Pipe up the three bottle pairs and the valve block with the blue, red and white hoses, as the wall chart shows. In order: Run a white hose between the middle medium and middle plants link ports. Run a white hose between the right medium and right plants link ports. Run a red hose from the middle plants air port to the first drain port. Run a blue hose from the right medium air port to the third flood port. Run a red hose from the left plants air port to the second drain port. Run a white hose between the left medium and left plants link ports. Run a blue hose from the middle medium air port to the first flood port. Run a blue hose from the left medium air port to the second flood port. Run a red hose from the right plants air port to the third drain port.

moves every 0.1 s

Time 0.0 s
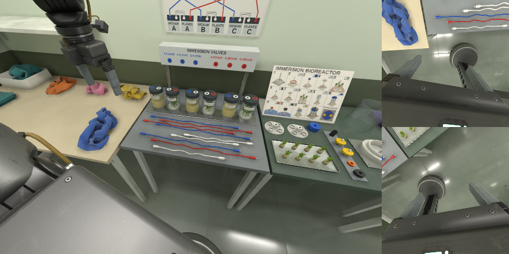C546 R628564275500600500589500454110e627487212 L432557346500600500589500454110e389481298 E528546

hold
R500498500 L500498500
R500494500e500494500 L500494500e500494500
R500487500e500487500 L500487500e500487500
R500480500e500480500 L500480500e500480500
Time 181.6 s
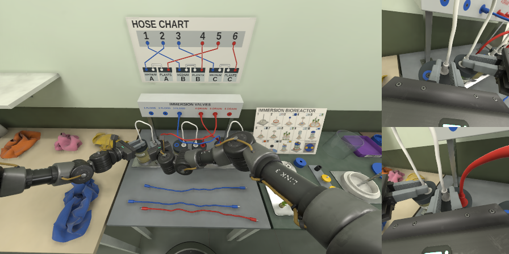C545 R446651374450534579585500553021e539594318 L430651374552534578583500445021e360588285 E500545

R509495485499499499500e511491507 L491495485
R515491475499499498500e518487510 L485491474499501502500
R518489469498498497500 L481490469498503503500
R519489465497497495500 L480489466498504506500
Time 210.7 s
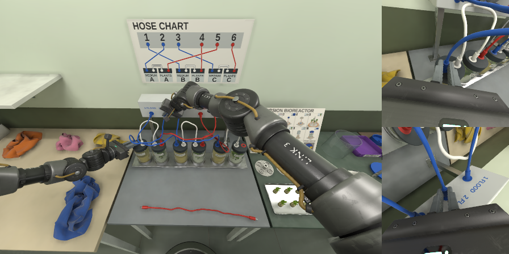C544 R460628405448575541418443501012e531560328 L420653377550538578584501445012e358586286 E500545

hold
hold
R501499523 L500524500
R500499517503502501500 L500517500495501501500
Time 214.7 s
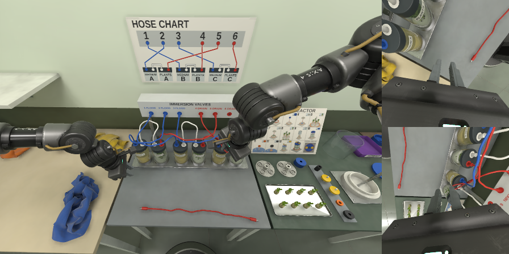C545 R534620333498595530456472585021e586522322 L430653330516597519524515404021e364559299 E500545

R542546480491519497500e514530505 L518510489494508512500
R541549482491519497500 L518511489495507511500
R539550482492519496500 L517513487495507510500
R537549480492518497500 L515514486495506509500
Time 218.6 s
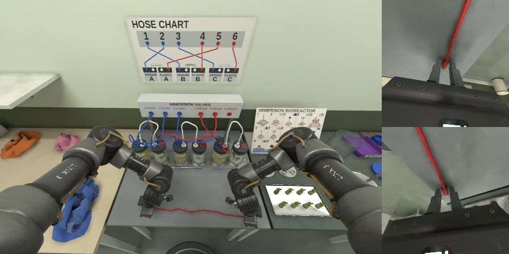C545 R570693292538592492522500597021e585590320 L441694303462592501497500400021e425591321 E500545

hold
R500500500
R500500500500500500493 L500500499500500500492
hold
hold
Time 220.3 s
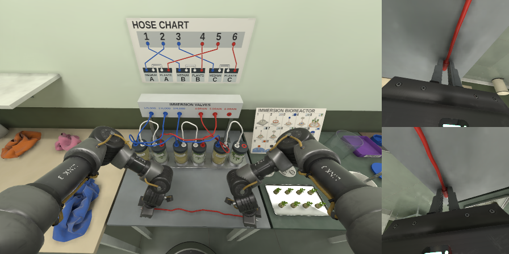C545 R570695293538592492522499597013e584591321 L441695303462592501497500400014e427592322 E500545

R500504500 L500504500500500500493
R500502501 L500503500500500500493
L500502501
hold
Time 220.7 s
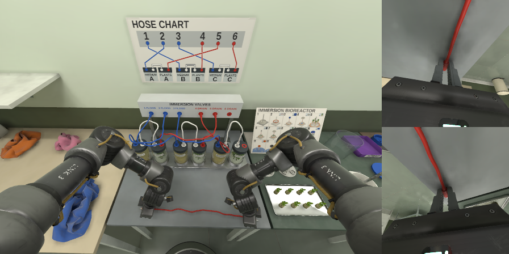C545 R570694293538592491522500597012e584591320 L441694303461592501497500400012e427592322 E500545

hold
R497491504501501502500 L503491503501502499500
R494481508502502504500 L507480506501504498500e506479509
R491472513504503506500 L511469510502506497500e511466513
R489470515505504508500 L512465512503508497500e512464513
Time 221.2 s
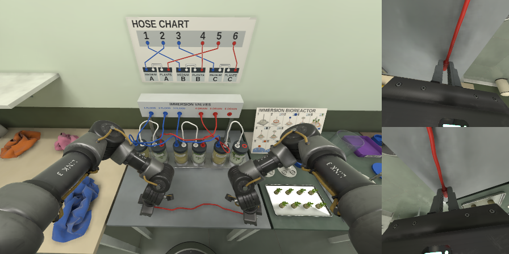C545 R569689295534594493525498597012e587586321 L443688304464593504492502400012e429585324 E500545

R488469519507504510500 L512464513503511497500e507467510
R488470521508505511500 L512464515504512497500e510463510
R487469524509505511500 L513463517504513496500e511456510
R486469525509506512500 L514463518504514495500e508456508
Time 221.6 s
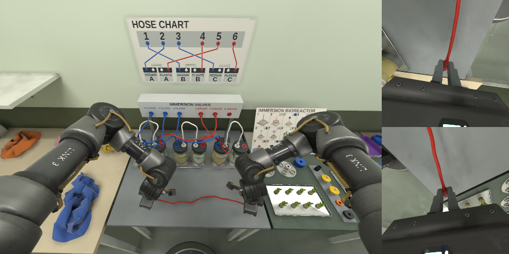C545 R564677303521598501531492595012e595575322 L448674310469594514478508403012e432571328 E500545

R485468526509506513500 L515461519504515495500
R485467527510506514500 L515460521505516495500
R485466529511507515500 L515458522506517495500
R485466530511507516500 L515458523506517494500
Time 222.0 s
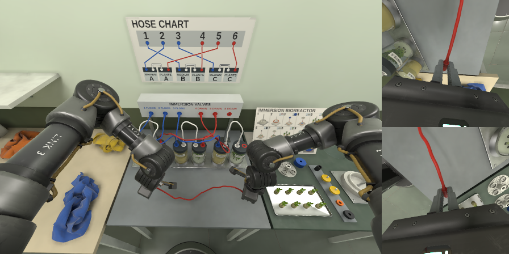C545 R558664313503599513541487590012e606564319 L454659318480594526458516410012e431555329 E500545

R485467531511507516500e532479483 L516459523505517494500
R485468530511507515500e527483484 L516460522505517494500
R487471527510506513500 L515464520505516495500
R489476522508505512500 L512470517504513495500
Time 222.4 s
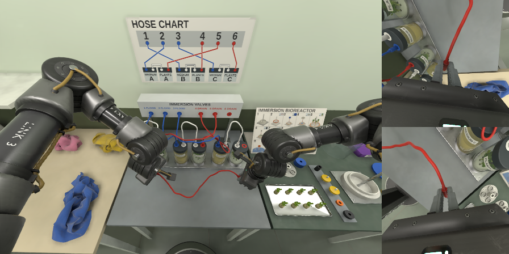C545 R552652324486595527552484584012e617558314 L460643327494593535441525423012e424541328 E500545

R492481517507504509500 L509477513503510496500
R494487512505503507500 L506483510503507497500
R496493507 L503492505502504499500
hold
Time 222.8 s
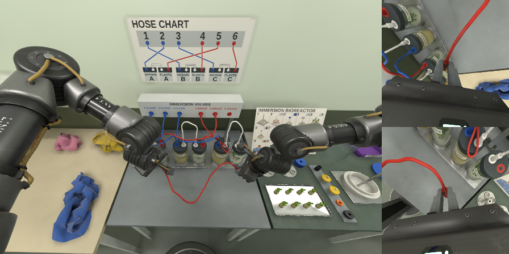C545 R550646330478591534557484581012e622557310 L462636331501592539434530431012e418536327 E500545

L500500500
hold
hold
hold
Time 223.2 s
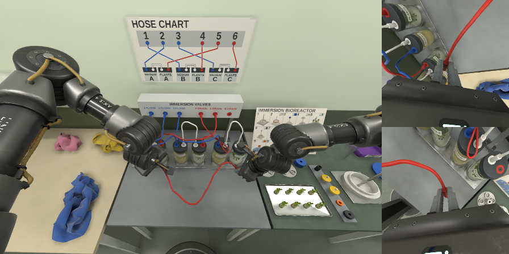C545 R550646330478591534557484581012e622557310 L462636331501592539434530431012e418536327 E500545

hold
R499500499 L499501499
hold
hold
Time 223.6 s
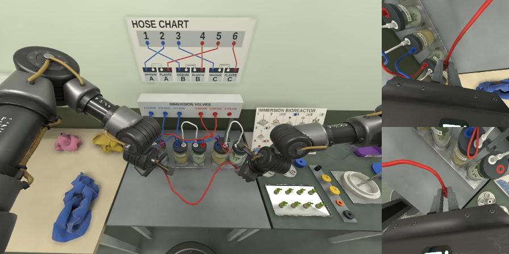C545 R549646330478591534557484581012e622557310 L462636331501592539434530431012e418537327 E500545

L500500500
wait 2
R501500500 B500500495
B500500481
R501500499500501500500 L501500500 B500500464
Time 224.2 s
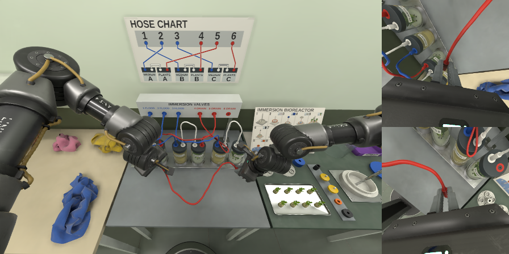C545 R550646330478592534557484581012e623557310 L462636331501592539434530431012e419537327 E500545

B500500453
R503500499 L504499500 B500500455
B500500469
R499500500
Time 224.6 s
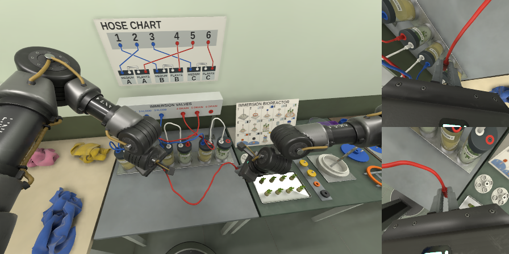C545 R549646330478591534557484580012e621557310 L462636331501592539434530431012e418537327 E500545

L495500500500500499500
hold
hold
R500500500 L502500499
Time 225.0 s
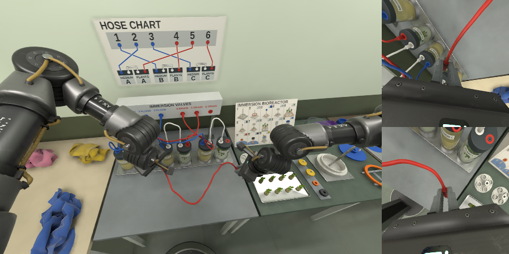C545 R550646330479592534557484580012e623557310 L463636331502592539434530431012e419537327 E500545

hold
hold
hold
hold
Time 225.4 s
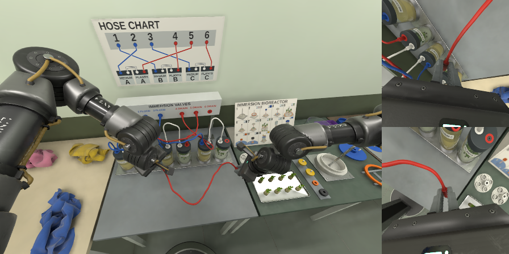C545 R549646330478591534557484580012e622557310 L462636331501592539434530431012e418537327 E500545

hold
hold
hold
hold
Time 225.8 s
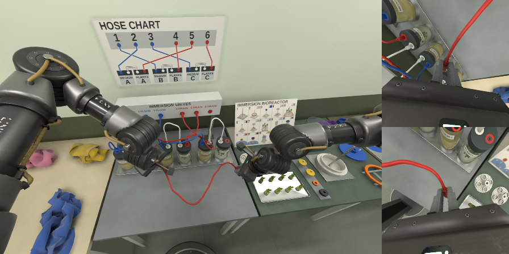C545 R549646330478592534557484580012e622557310 L462636331501592539434530431012e418537327 E500545

hold
R501498504502501503500 L512492505501503499500
R503496508504502507500 L527484510503506498500
R506495512506503511500 L541476516504509496500
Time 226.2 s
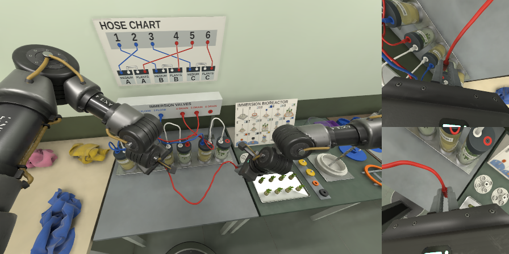C545 R550645331476590536559484579012e626559307 L467634332504591540432532434012e421535327 E500545

R508495514508503513500 L549473518504511496500
R508494516509503514500 L551470520505512496500
R506493517509503514500 L550470521505512495500e514486498
R505492518509503514500 L547471523505512495500e511488498
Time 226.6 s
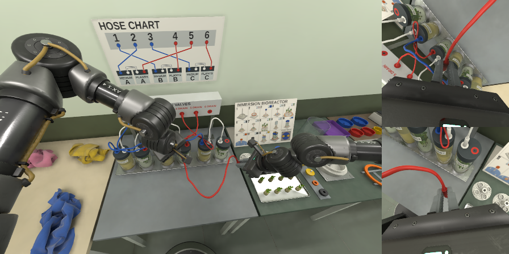C545 R552644337462580546564487575012e637565294 L485623340515588544425539447012e425530326 E500545

R505492519509504514500 L548471525505512495500e510489498
R505492520509504514500 L548471526505512495500e510494499
R506492521509504514500 L548471527506513495500e509495499
R506492523509503514500 L546472531506513495500e507496499
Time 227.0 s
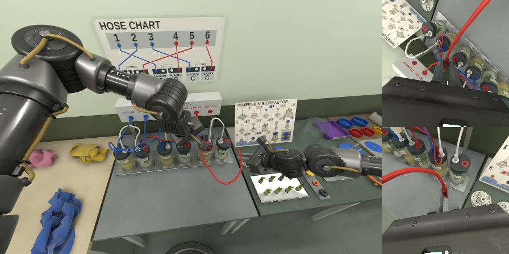C545 R554641345452567557570491571012e644570283 L504612350527584546420547462012e430527326 E500545

R506492525509503514500 L542474534506513495500
R504492530509503514500 L537476540505513494500
R503492533509504513500 L528480546505512495500
R500493536507503511500 L511491552504509496500
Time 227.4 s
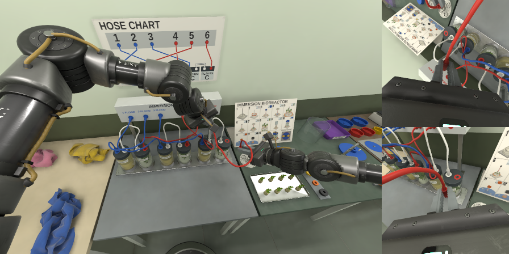C545 R556638356443550565574496567012e644575280 L518603365540579546418554480012e432528326 E500545

R498494538505502508500 L495502555503507497500
R494496538504501506500e486506521 L487516554502505497500e491523506
R491497538503502504500 L489525550502504498500
R489499533502501503500 L501534537
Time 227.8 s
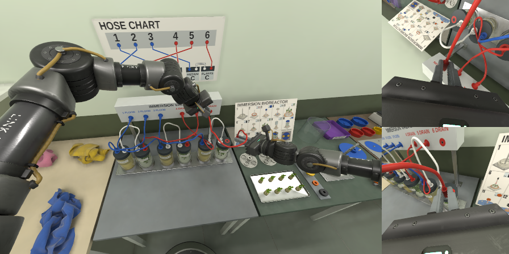C545 R555636370441541569576499565012e640578287 L517606385547576545419557488012e430535328 E500545

R489501527501501502500 L514539524501501499500
R490504519 L523541512
R491508513 L523537507
R492512509 L518531507
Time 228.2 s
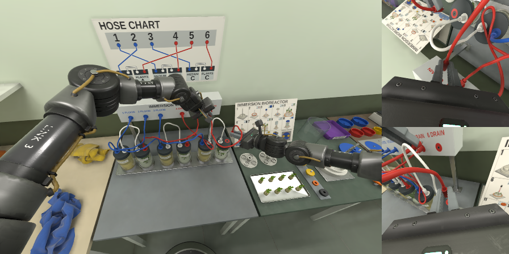C545 R550637379440539570576500565012e634581293 L523621392548575545419558490012e439548329 E500545

R492516507 L513524511
R495516504 L507514512
R498513502 L503507510
R500507500 L501502505
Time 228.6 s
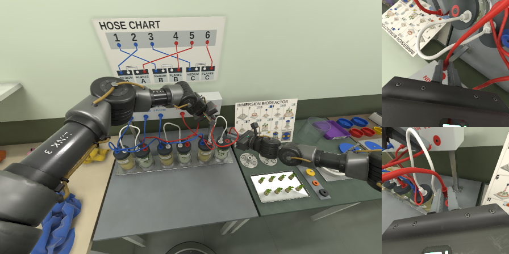C545 R549643381441539570576500565012e631585294 L527627396548575545419558490012e447554328 E500545

hold
hold
hold
R500500500
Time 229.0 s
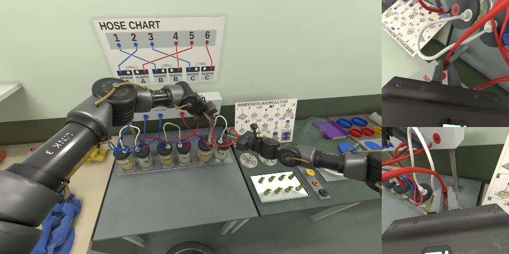C545 R548644381441539570576500565012e630585295 L527627397548575545419558490012e447554329 E500545

hold
hold
L500499500
hold
R500499501 L500499501
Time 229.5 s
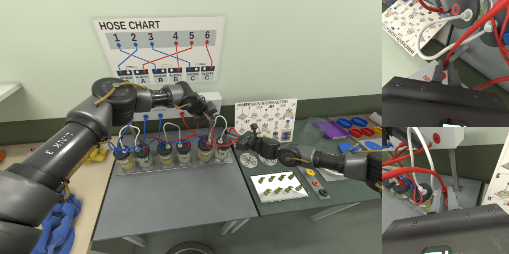C545 R548644381441539570576500565012e630585295 L527627397548575545419558489012e447554329 E500545

L500499501
hold
hold
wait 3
R500504499 L499500506
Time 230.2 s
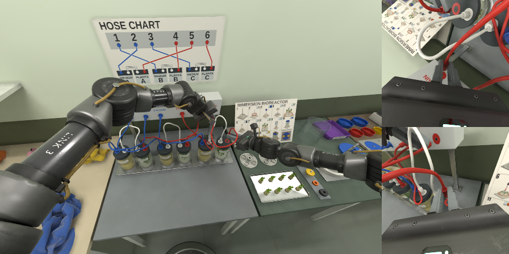C545 R549644381441539570576500565012e630585295 L527627397548575545419558489012e447554328 E500545

R500508499 L499500512
R500511499 L499500514
R500511500 L499500512
R500509499 L498500510
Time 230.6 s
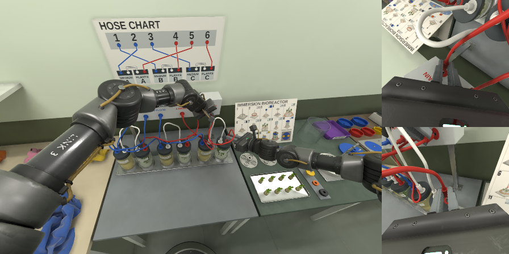C545 R548647381441539570576500565012e629587295 L526627402548575545419558489012e451556328 E500545

R500508499 L498500508
R499507500 L499500507
R499507500 L499500507501499500500
R500508500499500499500e497500504 L499499509
